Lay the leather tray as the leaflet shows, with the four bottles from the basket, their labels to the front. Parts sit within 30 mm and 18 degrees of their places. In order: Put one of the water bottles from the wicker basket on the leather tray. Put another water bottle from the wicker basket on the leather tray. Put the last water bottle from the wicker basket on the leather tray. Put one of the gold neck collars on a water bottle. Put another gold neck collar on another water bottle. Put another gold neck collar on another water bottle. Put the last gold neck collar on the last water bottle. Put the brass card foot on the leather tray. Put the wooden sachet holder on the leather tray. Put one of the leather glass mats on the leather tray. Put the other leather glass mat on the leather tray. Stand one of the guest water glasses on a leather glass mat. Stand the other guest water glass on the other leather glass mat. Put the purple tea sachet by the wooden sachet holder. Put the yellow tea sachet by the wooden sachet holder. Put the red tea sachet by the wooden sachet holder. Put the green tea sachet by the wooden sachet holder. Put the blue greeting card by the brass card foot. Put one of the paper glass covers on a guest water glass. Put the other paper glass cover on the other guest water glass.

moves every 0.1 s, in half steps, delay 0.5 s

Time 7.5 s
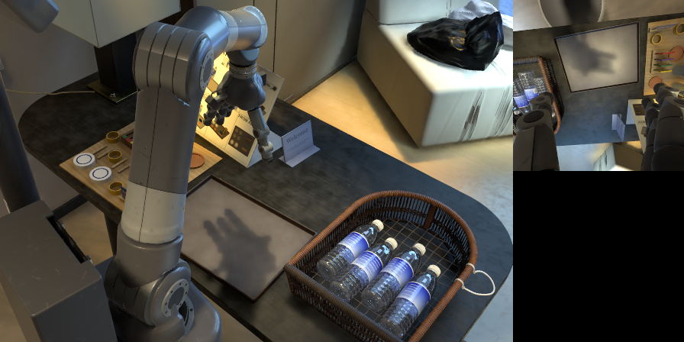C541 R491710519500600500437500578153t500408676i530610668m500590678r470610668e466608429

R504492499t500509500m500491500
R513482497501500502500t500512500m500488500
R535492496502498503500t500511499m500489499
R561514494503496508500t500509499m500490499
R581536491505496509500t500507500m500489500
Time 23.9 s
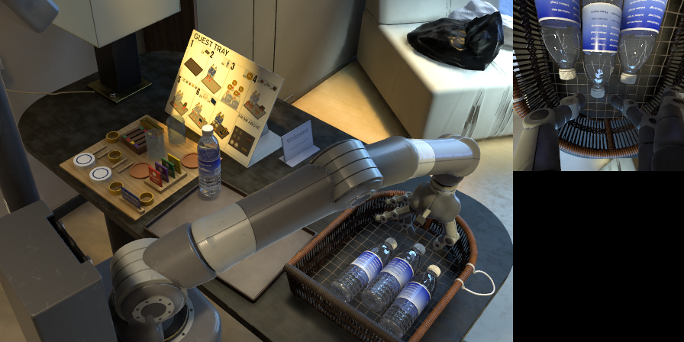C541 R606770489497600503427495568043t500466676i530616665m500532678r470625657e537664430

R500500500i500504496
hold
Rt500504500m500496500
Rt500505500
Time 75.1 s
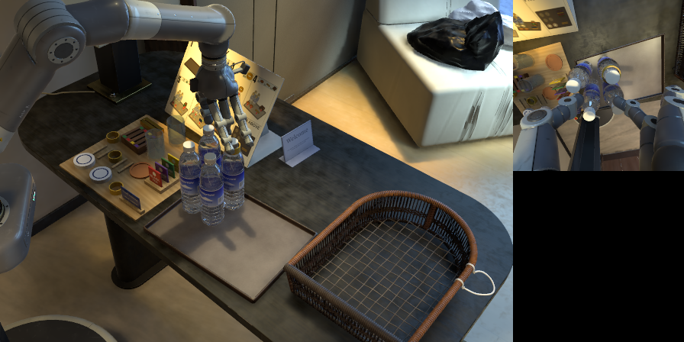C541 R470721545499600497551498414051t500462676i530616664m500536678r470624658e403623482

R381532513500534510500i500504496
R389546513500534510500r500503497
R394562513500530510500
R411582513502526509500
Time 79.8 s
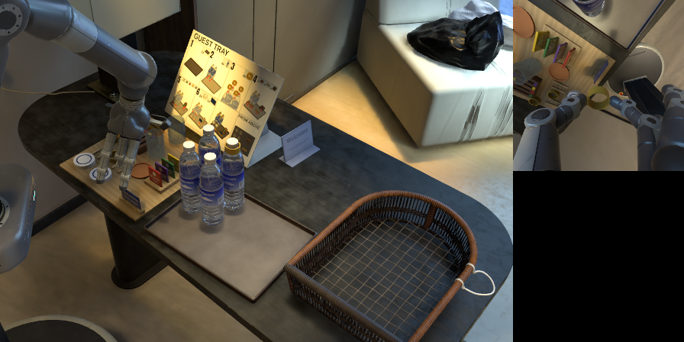C541 R418741537480598504481500402038t500468676i530611667m500529678r470611668e381610477

R613452489
R604468491e564536501
R588486490
R561508494
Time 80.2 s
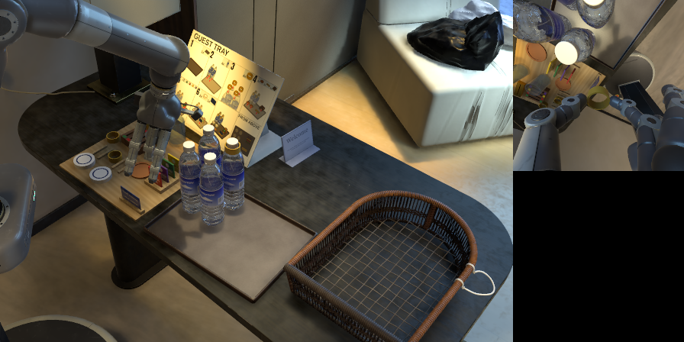C541 R441726530480598503481500402038t500468676i530611667m500529678r470611668e387612475

R532522498
R513518500
hold
hold
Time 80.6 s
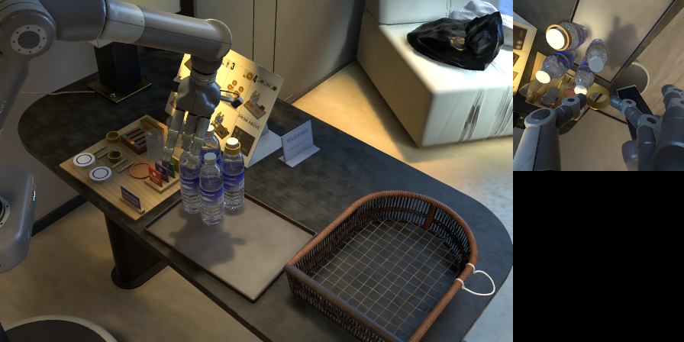C541 R461718527479598503481499402038t500468676i530611667m500529678r470611668e397618475

hold
R500518503
R499534506
R501532504
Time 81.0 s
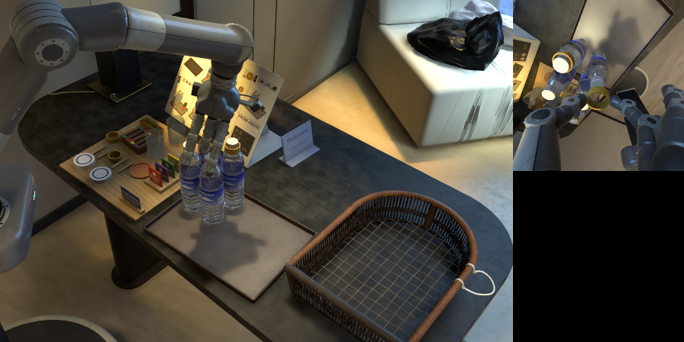C541 R470720527479598503481499402038t500468676i530611667m500529678r470611668e404623476

R500524500
R499522498
R500524500
R500526500
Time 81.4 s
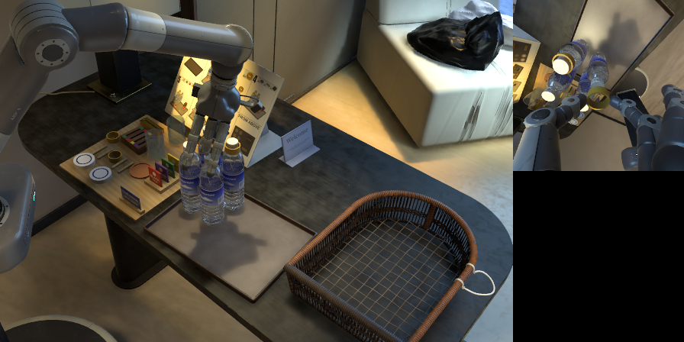C541 R470722527480598503481499402038t500468676i530611667m500529678r470611668e404623476

R500526500
R499526498
R500524500
R500512500
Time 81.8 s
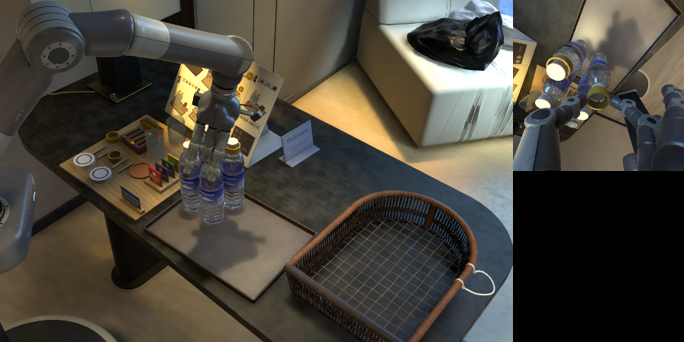C541 R470728527480598503481499402038t500468676i530611667m500529678r470611668e406624477

R500502500
hold
hold
R500502500t500502499m500496499
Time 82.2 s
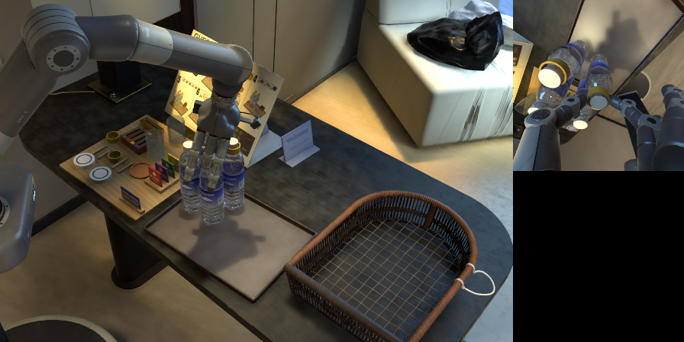C541 R470735527480598503481499402038t500468676i530611667m500529678r470611668e408626478

Rt500501500m500499500
Rt500499500m500501500
R500500500t500498500m500502500
R500498500t500496500m500503500
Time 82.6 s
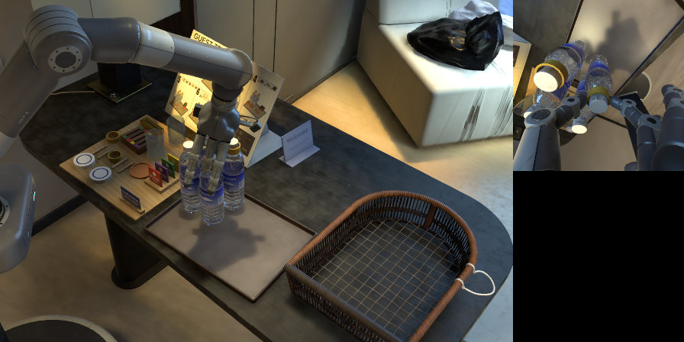C541 R470736527480598503481499402038t500468676i530611667m500529678r470611668e408626478

R500494500t500495500m500504500
R500474500i500506495m500505500r500507495
R497452502500496500500t500497500i500510493r500510493
R480436520500478500500i500510493r500511492
R462434539499454498500i500508494r500508494e475482510
R445456560499432496500e475486517
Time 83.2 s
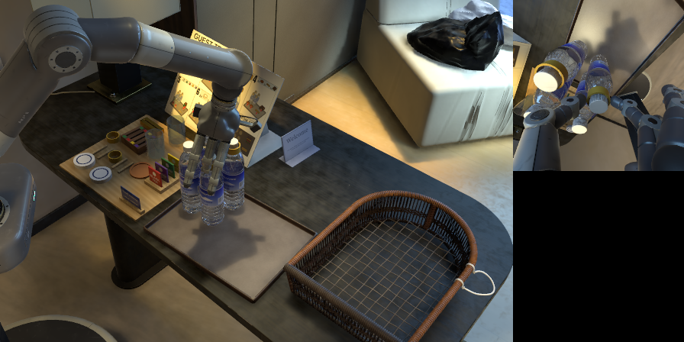C541 R470735527480598503481499402043t500465676i530611667m500532678r470611668e408626478

R432482570499420496500i500502498r500502498e478490524
R428502573500416497500
R428512573502416496500i500501499r500502498
R428518573502416496500
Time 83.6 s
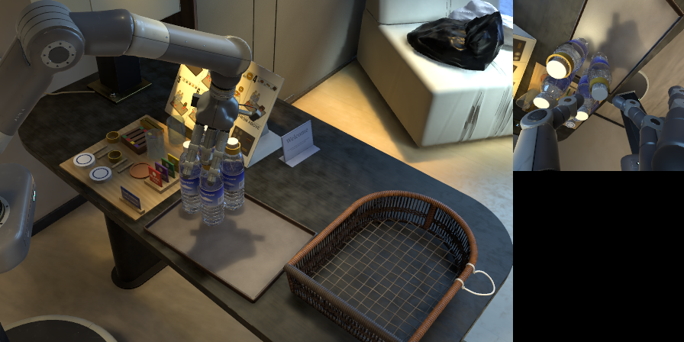C541 R468724530480598501493499400051t500462676i530621660m500536678r470621660e403623479

R428520573505416496500
R429522572506414498500
R430522569506416498500
R428522571504416499500r500503497e500506523
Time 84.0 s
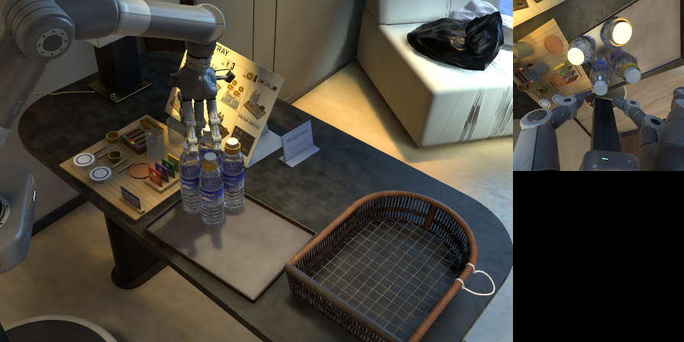C541 R453721545486599490552499414051t500462676i530624658m500536678r470622659e398621484

R428522571504416499500e503510523
R429522572506416501500e504512525
R428522571506416501500e505514526
R430522569507416502500r500504496
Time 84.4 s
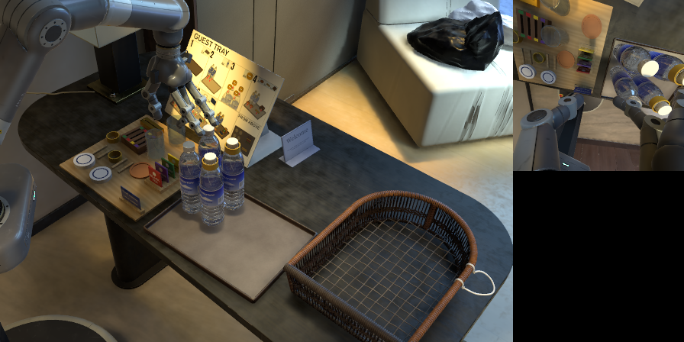C541 R438726561497599487593499464051t500462676i530624657m500536678r470622659e396620490

R431522571505416504500
R431522571505416504500
R431524571505416504500
R432532570504416505500
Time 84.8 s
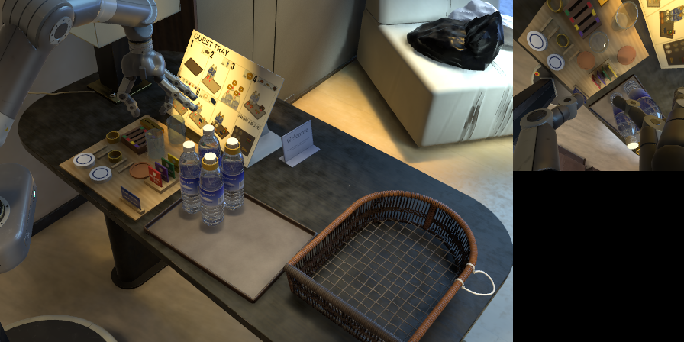C541 R424730575504599490598499521051t500462676i530624657m500536678r470622659e396623495

R432542570504416505500e520552553
R436560567502420506500
R441574561502428506500
R452590549502442503500
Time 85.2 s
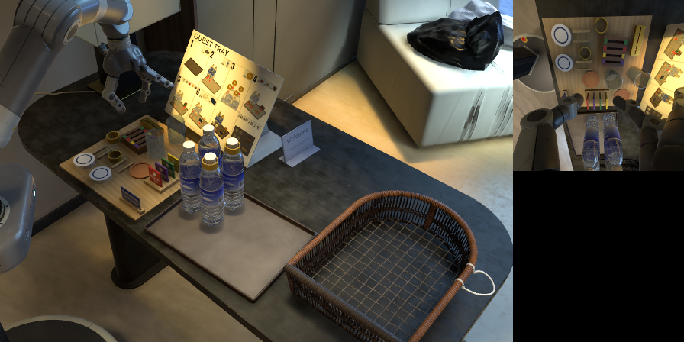C541 R406736593506600498558498581051t500462676i530624657m500536678r470622659e399629505

R465598537501456502500
R479592521501472502500
R489580511501486502500e514552527
R495562504503494500500
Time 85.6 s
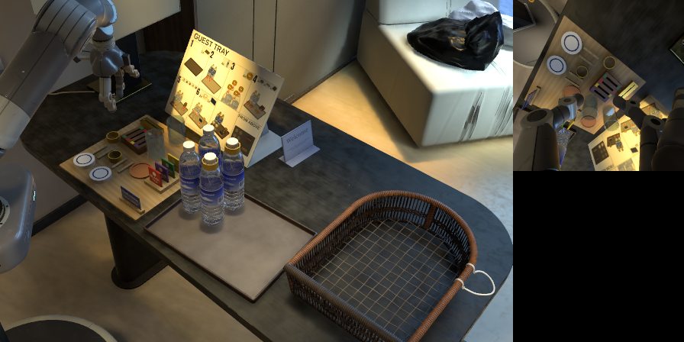C541 R392747609501600501499499600051t500462676i530624657m500536678r470622659e402642519

R501544502
R502524499
hold
hold
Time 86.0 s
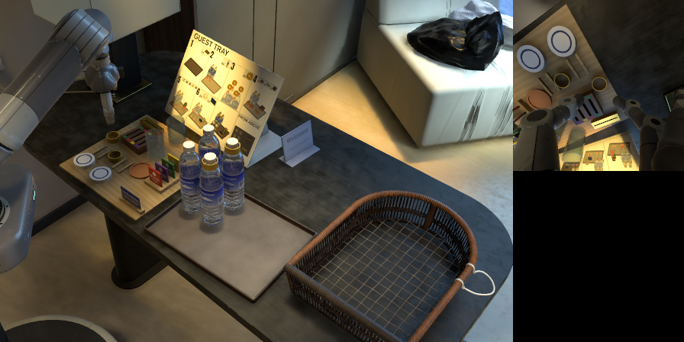C541 R385767616499600501469499595051t500462676i530624657m500536678r470622659e404656529

hold
hold
hold
R500522500
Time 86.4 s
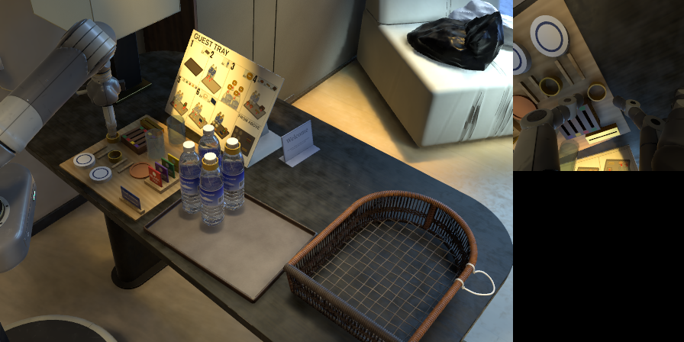C541 R384776617499600502468498595051t500462676i530624657m500536678r470622659e404659531

R503542500498500501500
R503546500
R501536502
R499520498
R500506500
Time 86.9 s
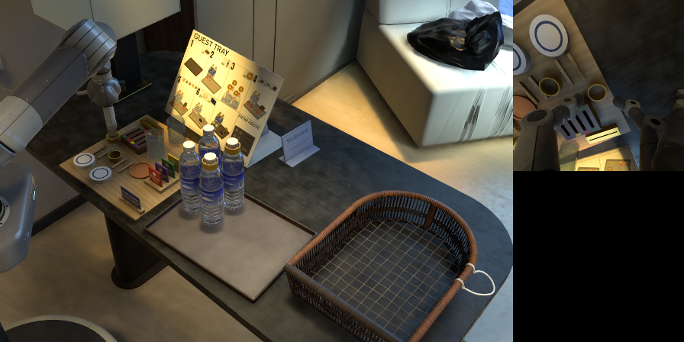C541 R384776617499600503468497595051t500462676i530624657m500536678r470622659e405659530

hold
hold
Rt500505500m500495500r500503498
hold
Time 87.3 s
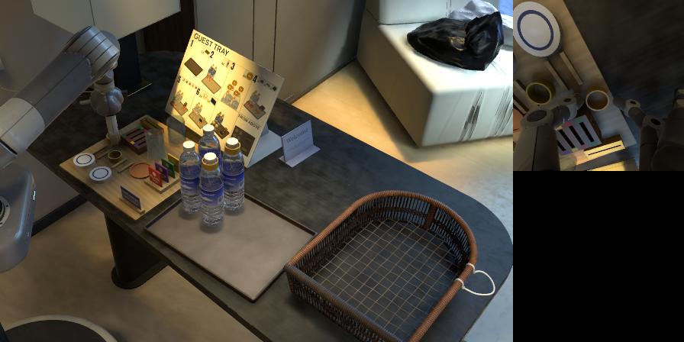C541 R385785617499600501468498595051t500462676i530624657m500536678r470622659e405665533

Rt500505500m500495500
Rt500505500m500495500
Rt500505500m500495500
Rt500501500m500495500
Rt500502499i500499501m500496499r500498502
Ri500494505r500494505
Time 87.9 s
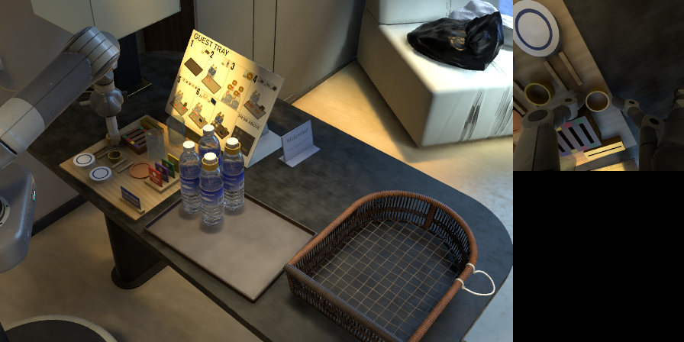C541 R385785617499600502468498595046t500464676i530624657m500533678r470623658e405665533

R500488500t500504499i500493506m500495498r500493506
R500466500i500493506r500492506
R505440494i500493505m500496499r500492506
R513416485e506452465
R525404473e511442451
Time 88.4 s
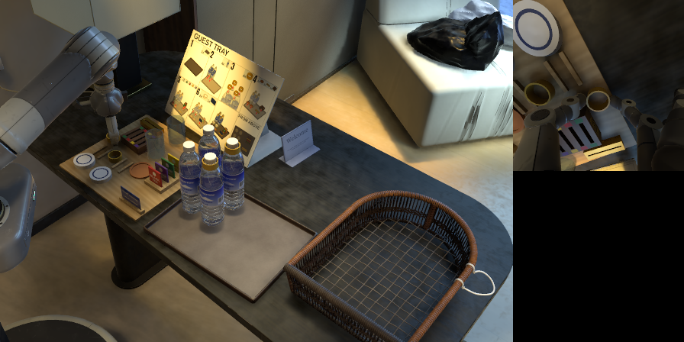C541 R385785617499600502468498595039t500467676i530624658m500529678r470624658e405665533

R540406457i500497502r500497502e514438439
R552414443
R560426434
R566438429
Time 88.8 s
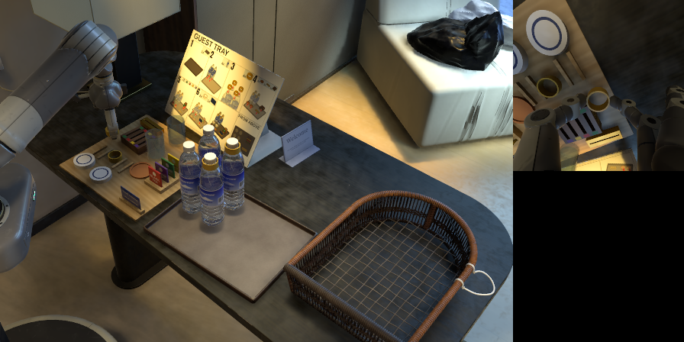C541 R386773615499600502468498595038t500468676i530614666m500529678r470613666e405657529

R570448424
R573452421e515462418
R575454420e511466419
R575456420e503468422
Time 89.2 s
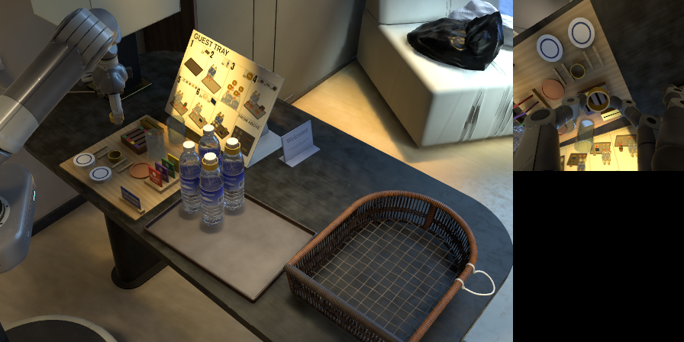C541 R397754604499600503468497595038t500468676i530611667m500529678r470611667e408643513

R573458421e497470424
R575458420e494472426
R575456420e492474430
R573456421e490478435
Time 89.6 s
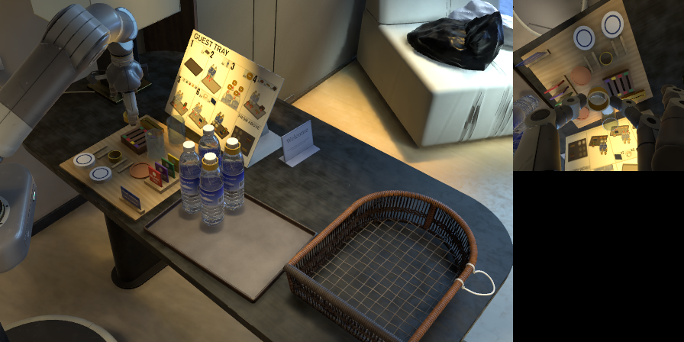C541 R410744589499600503468497595038t500468676i530611668m500529678r470611668e410636499

R573458421e486482440
R573460421e484484444
R570460424e487486450
R565466430e490490457
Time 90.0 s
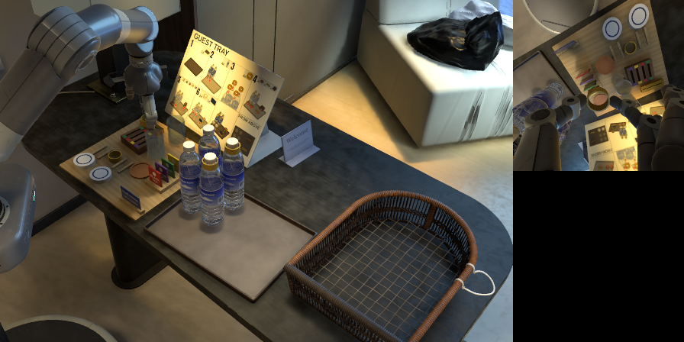C541 R429733569499600503468497595038t500468676i530611668m500529678r470611668e409627477

R556474439
R545484453
R532494466
R520500480
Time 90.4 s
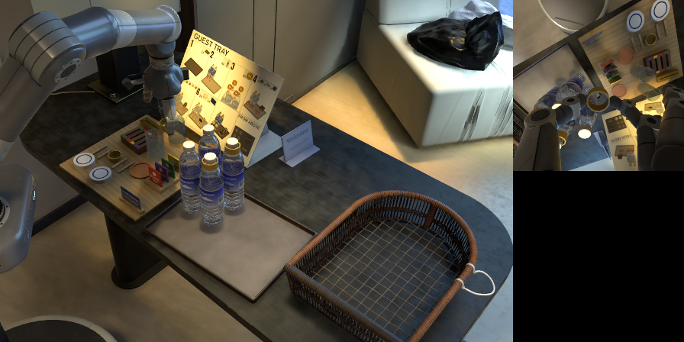C541 R444724551499600502468497595038t500468676i530611668m500529678r470611668e406624464

hold
hold
hold
R500518500
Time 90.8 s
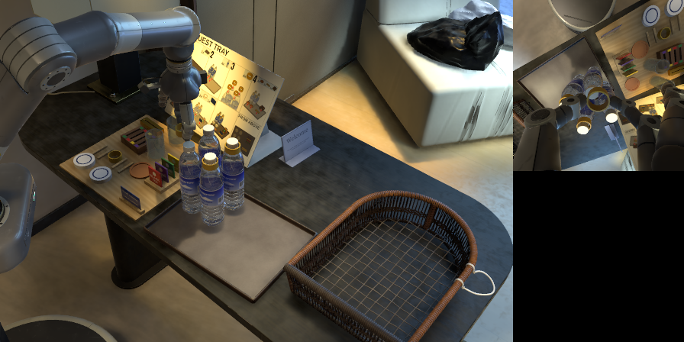C541 R454720541499600502468497595038t500468676i530611668m500529678r470611668e405623459

R502534499
R501534502
R500524500
R500522500
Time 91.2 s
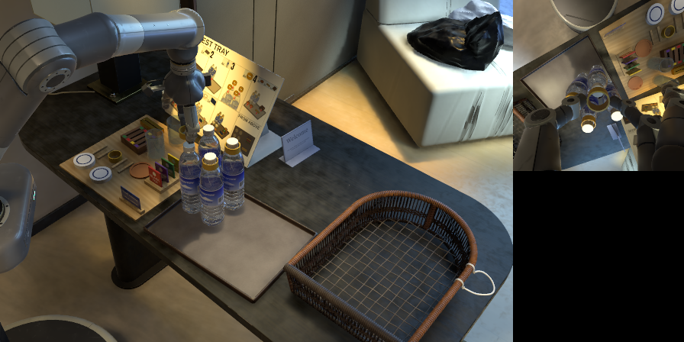C541 R455720539499600502468498595038t500468676i530611668m500529678r470611668e405623458

R500524500
R500526500
R500526500
R499524498
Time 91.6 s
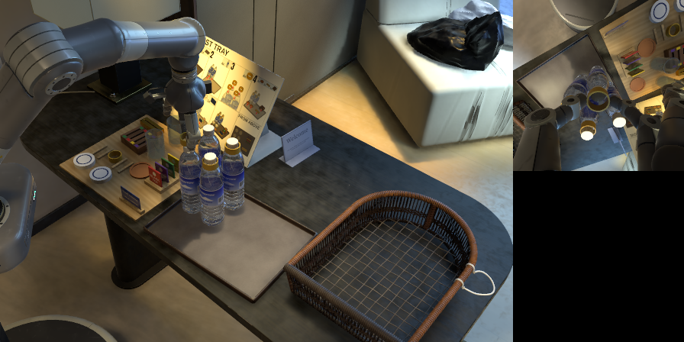C541 R456726539499600501468498595038t500468676i530611668m500529678r470611668e407625458

R500522500
R500512500e508508494
hold
R499500498
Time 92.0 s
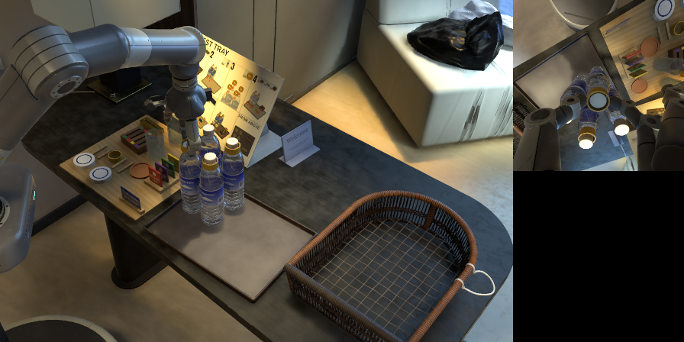C541 R456733539499600501468498595038t500468676i530611668m500529678r470611668e410627459

hold
hold
Rt500501500m500499500
R500502500t500499500m500501500
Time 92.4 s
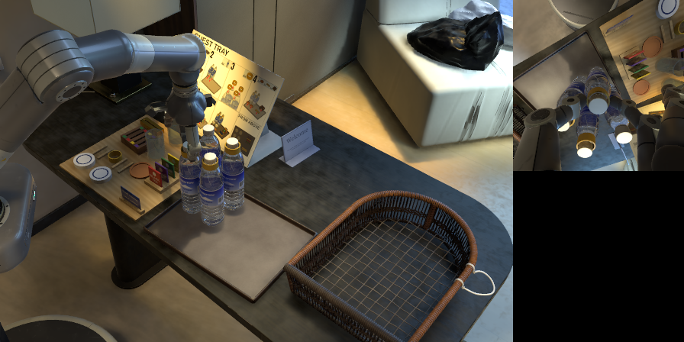C541 R456736539499600502468498595038t500468676i530611668m500529678r470611668e412628458

Rt500498500m500502500
R500498500t500496500m500503500
Rt500495500m500504500
R500494500i500507495m500505500r500507495
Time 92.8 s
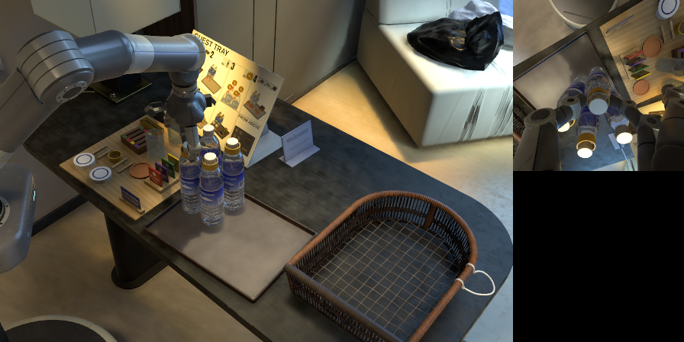C541 R455736539499600502468498595038t500468676i530611668m500529678r470611668e412628458

R500476500i500510493r500510493
R492460503502502499500i500511492r500511492
R460468513502510496500i500507494r500507494
R424490526502518493500i500504497r500504496
